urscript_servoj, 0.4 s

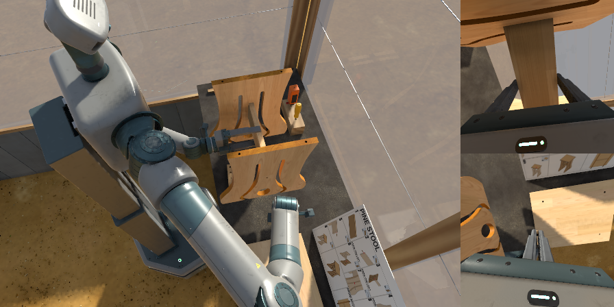R joints 70 85 -112 125 60 -58 87, 338 -474 964, 1 0 -100, -60 -80 -1, 6. L joints -3 6 -62 109 105 44 -21, 465 -137 1058, 94 -34 -2, 0 -5 100, 100. Torso joints 936. Base. Camera 80 -661 2099, 22 43 -88, 85 -52 -5
servoj([1.2285, 1.4756, -1.9616, 2.1892, 1.0553, -1.0114, 1.5130]) # right
rq_move(243) # right
servoj([-0.0476, 0.0982, -1.0847, 1.9002, 1.8287, 0.7710, -0.3736]) # left
rq_move(57) # left
set_torso([0.936])
set_base([0.000, 0.000, 0.0000])

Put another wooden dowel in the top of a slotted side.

servoj([1.2267, 1.4783, -1.9632, 2.1908, 1.0511, -1.0081, 1.5131]) # right
rq_move(255) # right
servoj([-0.0545, 0.0940, -1.0811, 1.8920, 1.7402, 0.7577, -0.3005]) # left
rq_move(76) # left
set_torso([0.937])
set_base([0.001, 0.001, 0.0013])
